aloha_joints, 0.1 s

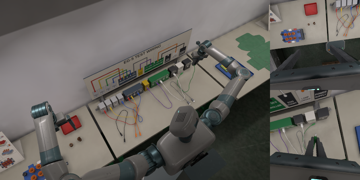R joints 95 77 -88 86 88 -85 32, 590 -633 254, 22 -1 -98, -38 -92 -7, 10. L joints 0 125 17 91 126 -103 11, 427 549 543, 0 0 -100, 0 -100 0, 128. Torso joints 789. Base. Camera -138 386 1513, 50 -28 -82, -53 -85 -4
[-0.003, 2.176, 0.305, 1.590, 2.202, -1.805, 0.194, 1.00, 1.654, 1.347, -1.529, 1.505, 1.534, -1.479, 0.555, 0.08, 0.789, 0.000, 0.000, 0.000]

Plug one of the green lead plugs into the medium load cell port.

[-0.004, 2.178, 0.307, 1.586, 2.204, -1.807, 0.193, 1.00, 1.827, 1.410, -1.510, 1.592, 1.551, -1.547, 0.331, 0.00, 0.787, 0.000, 0.000, 0.000]
